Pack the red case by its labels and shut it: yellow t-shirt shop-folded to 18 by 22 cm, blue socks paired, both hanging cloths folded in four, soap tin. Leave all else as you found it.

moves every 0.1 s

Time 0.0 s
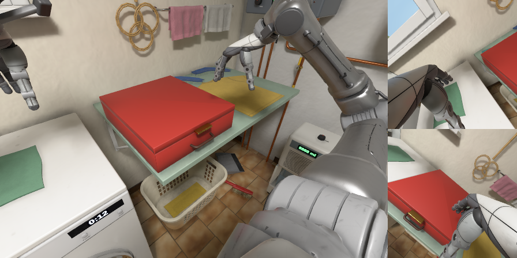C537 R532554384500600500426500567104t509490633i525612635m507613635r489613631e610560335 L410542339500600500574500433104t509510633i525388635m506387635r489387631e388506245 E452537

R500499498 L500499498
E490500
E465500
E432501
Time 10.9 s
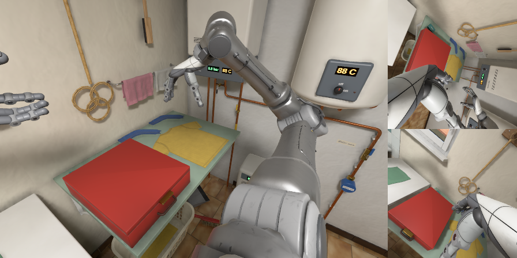C531 R492556386500600500411500546104t509490633i525612635m507613635r489613631e579562358 L423518325578477558515417447104t509510633i525388635m506387635r489387631e373543206 E437531

L451441482505486416500e493558480
L428455479502488413500e497560478
L411477477499490412500e502562481
L400505476497491413500e506562481
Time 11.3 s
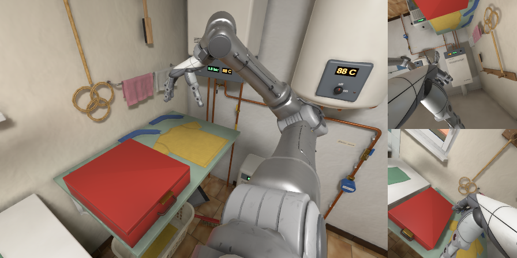C531 R492556386500600500411500546104t509490633i525612635m507613635r489613631e579563358 L387501318493426567432454443104t509510633i525388635m506387635r489387631e371565196 E437531

L398534477496492415500
L404559476495490419500e511553480
L414578472494488424500e513549479
L425590465493486429500e514543478
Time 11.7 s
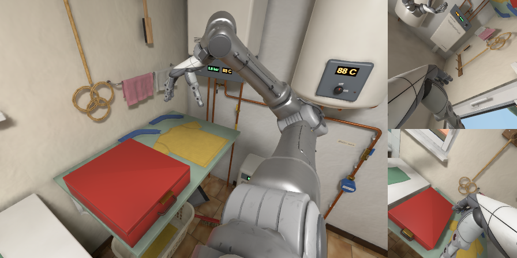C531 R492556386500600500411500546104t509490633i525612635m507613635r489613631e579563358 L345530308425487565435534432104t509510633i525388635m506387635r489387631e375586186 E437531

L436591454493482435500e514537477
L446590444493479441500e514532475
L455587436494477446500e514528474
L466580431495475451500e514523475
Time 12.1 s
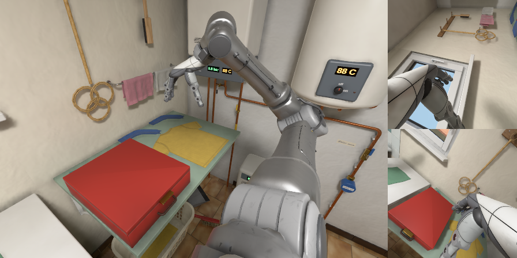C531 R492556386500600500411500546104t509490633i525612635m507613635r489613631e579563358 L322571284429558540500557418104t509510633i525388635m506387635r489387631e380600174 E437531

L477574428495475456500e513520475
L487566429495475461500e512516476
L495558432495475464500e511513479
L501550436495477468500e511511481
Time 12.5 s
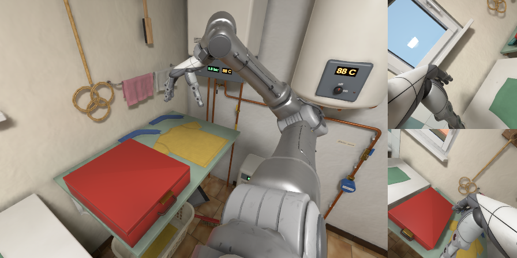C531 R492556386500600500411500546104t509490633i525612635m507613635r489613631e579563358 L319599254462591515556536425104t509510633i525388635m506387635r489387631e386608163 E437531

L506543442495479473500
L510535449495482477500
L511528456495484481500
L510521464496487485500
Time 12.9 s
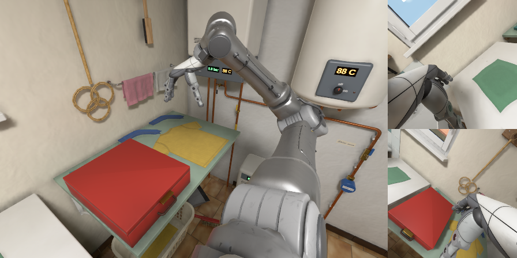C531 R492556386500600500411500546104t509490633i525612635m507613635r489613631e579563358 L323614234490599503580510441104t509510633i525388635m506387635r489387631e390612156 E437531

L508515473497490488500
L506510481497493492500
L504505489498497496500
hold
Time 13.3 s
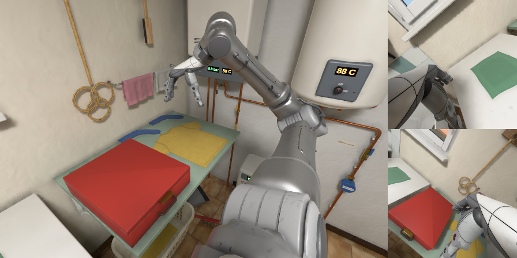C531 R492556386500600500411500546104t509490633i525612635m507613635r489613631e579563358 L326618227500600500585500447104t509510633i525388635m506387635r489387631e392613153 E437531

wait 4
L501499497
hold
hold
hold
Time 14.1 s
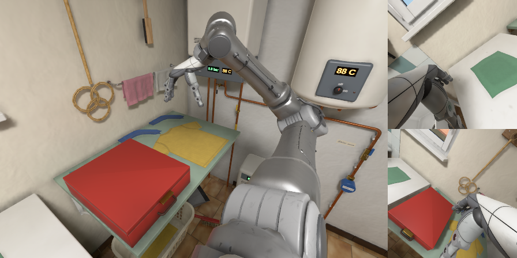C531 R492556386500600500411500546104t509490633i525612635m507613635r489613631e579563358 L326618227500600500585500447104t509510633i525388635m506387635r489387631e392613152 E437531

hold
R500501499500501500500
R498505501500502500500
R495510504501504500500e496504502
R493515507501505499500e495509503
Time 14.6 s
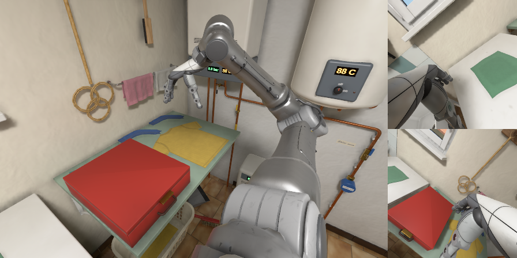C531 R491558388500600500413500549104t509490633i525612635m507613635r489613631e579564358 L326618227500600500585500447104t509510633i525388635m506387635r489387631e392613152 E437531

R490520510501507499500e492510504
R487526511501508499500e491512504
R484531510502509499500e490515504
R481534509503509500500e489517504
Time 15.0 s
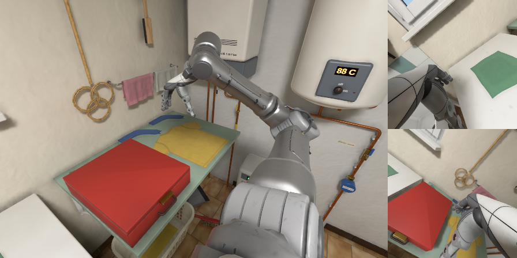C531 R486570393502600501419501559104t509490633i525612635m507613635r489613631e576569360 L326618227500600500585500447104t509510633i525388635m506387635r489387631e392613152 E437531

R478537507504508500500e487520504
R474539504505508500500e484521505
R470540500506507501500e482521505
R467541494507505502500e481522504
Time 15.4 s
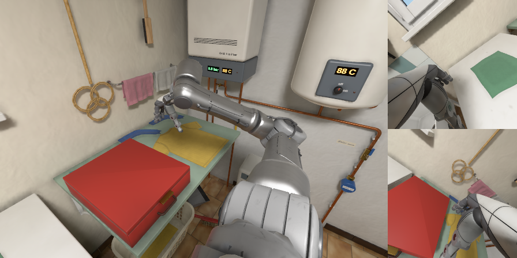C531 R474587396503600507427498568104t509490633i525612635m507613635r489613631e569577362 L326618227500600500585500447104t509510633i525388635m506387635r489387631e392613152 E437531

R464540488507503503500e480524503
R460538481507501505500
R458535474508499506500
R457531466508496507500e475522503
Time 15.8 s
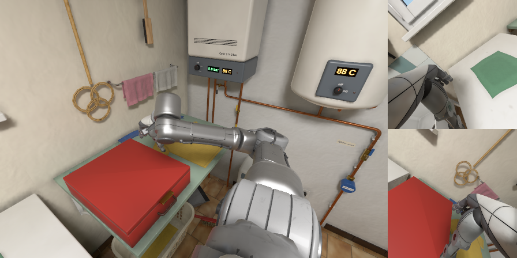C531 R458604390499599517429487569104t509490633i525612635m507613635r489613631e560588363 L326618227500600500585500447104t509510633i525388635m506387635r489387631e392613152 E437531

R457527460507494508500e475519503
R459523454506493509500e476519502
R461519450505491510500e474519500
R465515446504490511500e474517499
